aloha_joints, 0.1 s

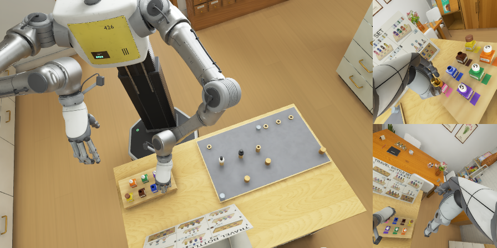R joints 99 42 -65 104 -109 94 -98, 562 10 548, 0 0 -100, 100 0 0, 104, tips 9 -10 133, 25 112 135, 7 113 135, -11 113 131. L joints 69 43 -124 106 2 -51 126, 557 132 89, -1 -2 -100, -99 16 0, 27, tips 15 -29 134, 26 -72 135, 7 -72 135, -11 -44 67. Torso joints 877. Base. Camera 951 365 1253, -51 -9 -86, 5 99 -13
[1.212, 0.754, -2.161, 1.848, 0.027, -0.891, 2.198, 0.26, 0.015, -0.029, 0.134, 0.026, -0.072, 0.135, 0.007, -0.072, 0.135, -0.011, -0.044, 0.067, 1.734, 0.729, -1.136, 1.818, -1.902, 1.639, -1.717, 1.00, 0.009, -0.010, 0.133, 0.025, 0.112, 0.135, 0.007, 0.113, 0.135, -0.011, 0.113, 0.131, 0.877, 0.000, 0.000, 0.000]

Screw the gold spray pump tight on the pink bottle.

[1.158, 0.651, -2.037, 1.879, 0.336, -1.303, 2.415, 0.26, 0.015, -0.030, 0.134, 0.026, -0.072, 0.135, 0.007, -0.071, 0.135, -0.011, -0.044, 0.069, 1.732, 0.730, -1.137, 1.818, -1.903, 1.637, -1.718, 1.00, 0.009, -0.010, 0.133, 0.025, 0.112, 0.135, 0.007, 0.113, 0.135, -0.011, 0.113, 0.131, 0.877, 0.000, 0.000, -0.001]
